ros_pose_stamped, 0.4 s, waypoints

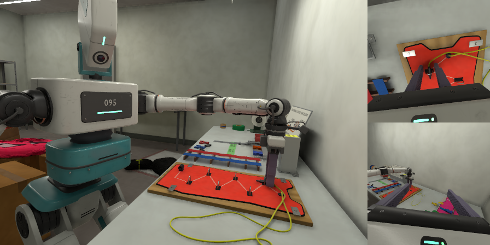R 321 -396 1177, 71 69 -12, 69 -72 -3, 128. L 632 291 831, 0 0 -100, 25 -97 0, 38. Base. Camera 730 -454 1131, -52 84 -16, 84 54 5
right_pose: {position: {x: 0.3209, y: -0.3965, z: 1.1773}, orientation: {x: -0.696, y: -0.270, z: -0.612, w: 0.260}}
right_gripper: {position: 0.1280}
left_pose: {position: {x: 0.6320, y: 0.2912, z: 0.8308}, orientation: {x: 0.992, y: 0.128, z: -0.001, w: 0.000}}
left_gripper: {position: 0.0376}
base: {forward: 0.0000, left: 0.0000, turn_left: 0.000}

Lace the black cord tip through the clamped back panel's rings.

left_pose: {position: {x: 0.6168, y: 0.2868, z: 0.8298}, orientation: {x: 0.992, y: 0.129, z: 0.005, w: -0.002}}
base: {forward: -0.0004, left: 0.0000, turn_left: 0.000}
